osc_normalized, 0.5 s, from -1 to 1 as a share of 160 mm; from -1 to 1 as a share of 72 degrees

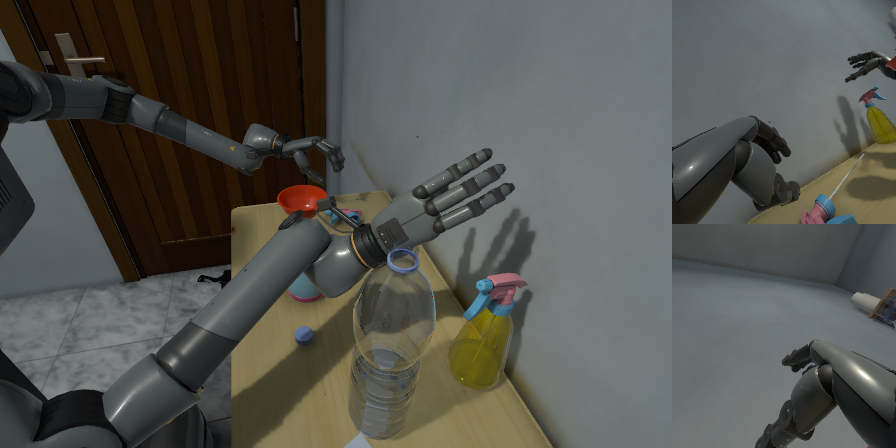R 749 -90 1066, 93 27 26, 1 -70 71, 96, tips 17 -13 122, 29 104 124, 6 107 125, -18 107 121. L 658 322 862, 51 -59 -62, -66 18 -72, 36, tips 17 -20 123, 26 -73 125, 6 -73 124, -15 -73 121. Camera 490 -455 1302, 19 78 -60, 97 -23 1

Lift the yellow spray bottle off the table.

[0.157, -0.230, -0.175, 0.225, 0.007, -0.172, -1.00, 0.000, 0.000, 0.000, 0.000, 0.000, 0.000, 0.000, 0.000, 0.000, 0.000, 0.000, 0.000, 0.000, 0.000, 0.000, 0.000, 0.000, 0.000, 0.25, 0.000, 0.000, 0.000, 0.000, 0.000, 0.000, 0.000, 0.000, 0.000, 0.000, 0.000, 0.000]
